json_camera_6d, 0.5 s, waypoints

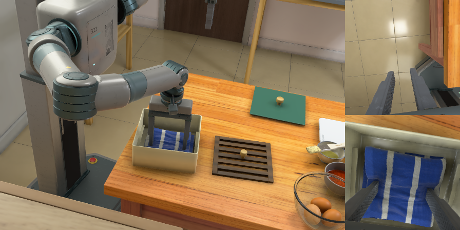R -15 91 1378, -7 80 59, -99 -12 5, 97. L 158 -393 1833, -7 81 59, -20 57 -80, 32. Base. Camera 917, 7 -80 -59
{"right": {"position": [-0.015, 0.091, 1.378], "rotation": [-0.108, 0.582, -0.806, -0.992, -0.119, 0.048], "gripper": 0.097}, "left": {"position": [0.158, -0.393, 1.833], "rotation": [0.978, 0.171, -0.119, -0.197, 0.567, -0.800], "gripper": 0.032}, "base": [0.000, 0.000, 0.000]}

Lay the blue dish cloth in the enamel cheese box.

{"right": {"position": [-0.012, 0.053, 1.349], "rotation": [-0.109, 0.583, -0.805, -0.992, -0.121, 0.047], "gripper": 0.098}, "left": {"position": [0.158, -0.393, 1.833], "rotation": [0.978, 0.171, -0.119, -0.197, 0.568, -0.799], "gripper": 0.032}, "base": [0.000, 0.000, 0.000]}
